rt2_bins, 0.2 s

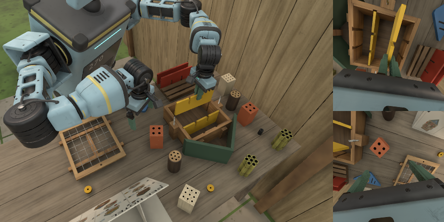R 437 -183 1000, 0 0 -100, 0 -100 0, 110. L 569 48 968, -3 -6 -100, -86 51 0, 7. Base. Camera 749 -591 1651, -29 56 -77, 88 48 2

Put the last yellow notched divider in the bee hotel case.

0 128 128 128 128 128 128 0 128 128 123 128 128 128 255 128 128 128
